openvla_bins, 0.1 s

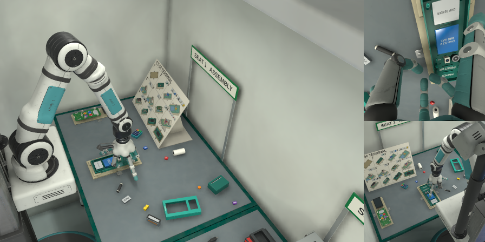R -263 192 1507, -7 76 65, 62 -47 62, 20, tips 0 -18 133, 111 -36 131, 11 15 133, -11 15 133, -112 -37 130. Base. Camera 1182, 7 -77 -64

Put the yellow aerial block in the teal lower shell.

136 137 119 129 106 110 33 128 128 128 128 128 128 128 128 128 128 128 128 128 128 128 128 128 128
